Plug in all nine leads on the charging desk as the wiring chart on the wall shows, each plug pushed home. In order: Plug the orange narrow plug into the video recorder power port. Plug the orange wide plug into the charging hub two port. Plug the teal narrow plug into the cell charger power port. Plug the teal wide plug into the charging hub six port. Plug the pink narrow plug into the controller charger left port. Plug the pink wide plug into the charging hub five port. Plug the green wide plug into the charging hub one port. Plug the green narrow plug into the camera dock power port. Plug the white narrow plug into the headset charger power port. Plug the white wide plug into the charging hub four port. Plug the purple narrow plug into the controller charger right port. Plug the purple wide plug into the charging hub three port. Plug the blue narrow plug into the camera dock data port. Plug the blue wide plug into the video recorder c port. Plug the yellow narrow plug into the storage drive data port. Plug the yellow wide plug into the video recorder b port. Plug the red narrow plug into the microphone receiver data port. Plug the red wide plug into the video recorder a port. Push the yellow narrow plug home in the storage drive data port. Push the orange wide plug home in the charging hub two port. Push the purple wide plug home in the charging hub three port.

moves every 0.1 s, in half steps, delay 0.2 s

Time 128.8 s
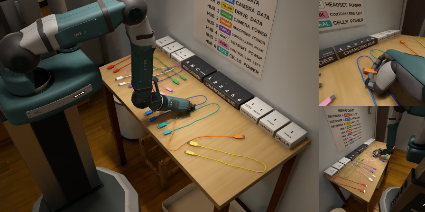C543 R516722491533565568591499458001t518535606i518559607m507543565e474603466

hold
Rt501506497i501494498
R496506501t501512494i502489495m500500501
R496500501t502516491i503485492m500501500
R498490502500500502500
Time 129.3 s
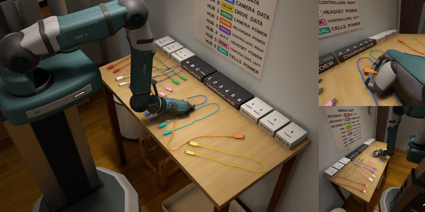C543 R516722491536562570590498456001t518535606i518558607m506545564e474604466

R500478502488494499500t502516491m500500499
R500468502476486497500i503485491
R500464500470482495500
R502464500468480495500
R502468498466480496500
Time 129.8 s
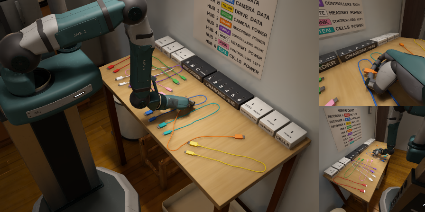C543 R516717491532569565592493462001t518535606i519558607m506545563e472596466

R505470495466480496500
R510474492466480496500
R515478489468480497500
R518480486468480497500
R518482484466480496500
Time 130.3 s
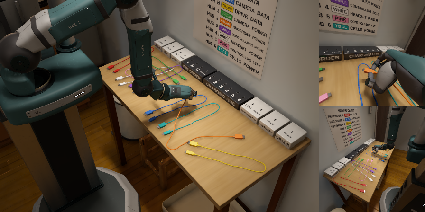C543 R517710489525586546597480484001t518535606i519558607m506545563e469584464

R521484480468480497500
R523486479468480497500
R525488479468480497500
R526490477468480497500
R526490475467478499500
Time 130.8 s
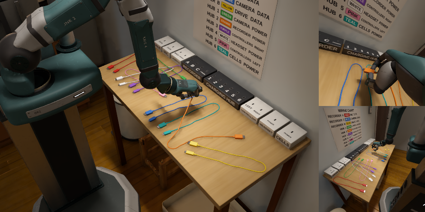C543 R523706483522595522597476509001t518535606i519558607m506545563e467577460

R526490475467478499500
R526490477467478499500
R526490477469478499500
R526490475469478499500
R526490475469476499500
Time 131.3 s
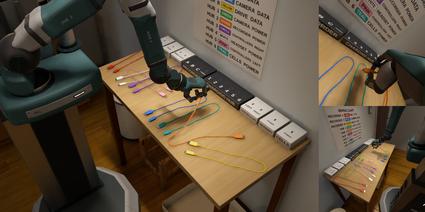C543 R530704476521598497592481535001t518535606i519558607m506545563e466574457

R526490475469476499500
R526490475469476499500
R526492475471476502500
R523492479473476502500
R515494487484484500500
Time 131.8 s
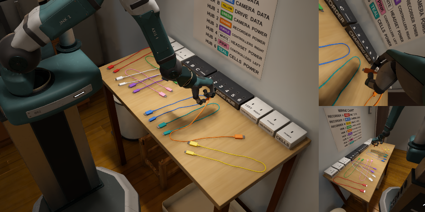C543 R537701469525594475581494559001t518535606i519558607m506545563e466573454

hold
hold
hold
R498500498500500500500 B497500500
B489500500
